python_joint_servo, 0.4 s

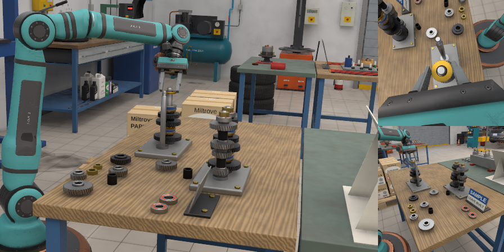R joints -44 1 96 -28 105 -53, 509 293 231, 5 -57 -82, -100 -9 0, 51. Base. Camera 983 -1557 536, -20 95 -23, 97 22 5
arm.servo_j([-0.766, 0.014, 1.671, -0.482, 1.835, -0.927])
arm.gripper.move(0.051)
base.move(0.000, 0.000, 0.000)

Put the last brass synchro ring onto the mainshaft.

arm.servo_j([-0.765, 0.019, 1.743, -0.474, 1.767, -0.891])
arm.gripper.move(0.039)
